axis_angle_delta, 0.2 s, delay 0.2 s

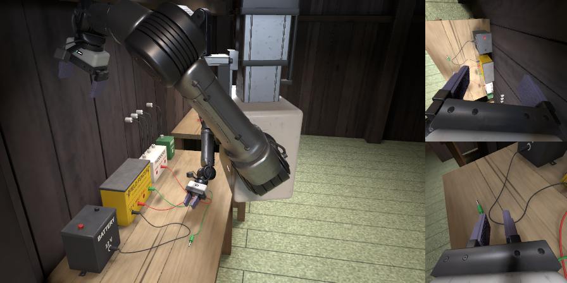R 198 -286 110, 52 70 -48, 81 -59 0, 28. L 486 31 735, 38 -18 -91, 79 -45 42, 94. Base. Camera 243 834 887, -12 -91 -39, -99 13 0

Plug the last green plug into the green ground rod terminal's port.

right position: -2.6 5.4 -3.5; rotation: 0.02 0.02 1.00 13.3
left position: 0.0 0.0 0.0
